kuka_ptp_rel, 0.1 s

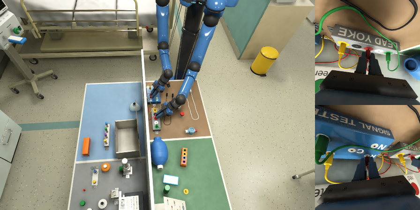R joints -41 31 67 -35 -78 62, 622 86 64, 61 -22 -76, 34 94 0, 13. L joints 12 35 57 40 -63 -62, 755 231 67, 59 -45 -67, 64 77 4, 13. Torso joints 704. Base. Camera 1400 615 1338, -48 -29 -83, -57 82 4

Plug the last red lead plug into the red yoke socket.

R: PTP_REL {A1 -0.03, A2 0.02, A3 -0.83, A4 -0.08, A5 0.60, A6 0.46}
R: GRIP(0.0)
L: PTP_REL {A1 -0.08, A2 0.39, A3 -1.29, A4 -0.28, A5 0.50, A6 -0.30}
L: GRIP(0.0)
